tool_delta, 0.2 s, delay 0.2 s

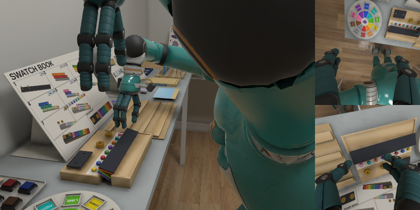R -94 337 732, -10 97 -23, -36 -25 -90, 74, tips 0 -46 145, 12 45 146, -12 44 147. L -73 85 382, 0 100 0, 10 0 100, 126, tips 0 75 145, 12 -74 147, -12 -74 147. Base. Camera 431, 0 36 93, 100 0 0

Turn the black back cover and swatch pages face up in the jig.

R502485527499505481500t500500501i500500501m500500500 L501499500 B500500500
